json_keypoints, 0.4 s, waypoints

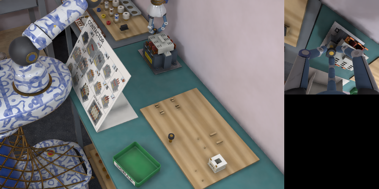R 695 90 990, 1 0 -100, 0 -100 0, 29, tips 0 -23 147, 19 11 147, -19 11 146. Base. Camera -54 -1100 2006, 35 59 -73, 88 -47 4
{"arm": {"points": [693.7, 90.3, 1109.7, 694.5, 114.1, 989.6, 694.7, 65.3, 989.8], "thumb": [0.0, -22.7, 146.9], "index": [19.3, 10.9, 146.5], "middle": [-19.2, 11.3, 146.5]}, "base": [0.0, 0.0, 0.000]}

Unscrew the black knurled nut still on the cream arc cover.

{"arm": {"points": [693.1, 90.4, 1109.8, 691.8, 103.6, 989.8, 696.3, 76.5, 989.9], "thumb": [0.0, -15.7, 147.0], "index": [15.3, 8.9, 146.5], "middle": [-15.2, 9.3, 146.4]}}
